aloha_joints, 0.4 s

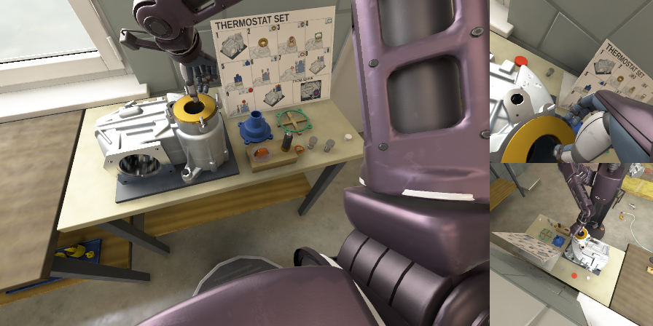R joints 131 14 -132 93 104 -68 95, 530 -60 924, -18 4 -98, 84 -50 -18, 36, tips 13 15 105, 20 64 105, 5 64 105, -8 34 55, -18 33 50. Torso joints 515. Base. Head -20 57. Camera 117 -25 1223, 52 -19 -84, -34 -94 0
[2.287, 0.237, -2.309, 1.627, 1.810, -1.184, 1.666, 0.45, 0.013, 0.015, 0.105, 0.020, 0.064, 0.105, 0.005, 0.064, 0.105, -0.008, 0.034, 0.055, -0.018, 0.033, 0.050, 0.515, 0.000, 0.000, 0.000, -0.351, 0.987]

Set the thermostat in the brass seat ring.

[2.315, 0.245, -2.283, 1.598, 1.843, -1.230, 1.619, 0.45, 0.013, 0.015, 0.105, 0.020, 0.064, 0.105, 0.005, 0.064, 0.105, -0.009, 0.034, 0.054, -0.018, 0.033, 0.050, 0.515, 0.000, 0.000, 0.000, -0.351, 0.987]
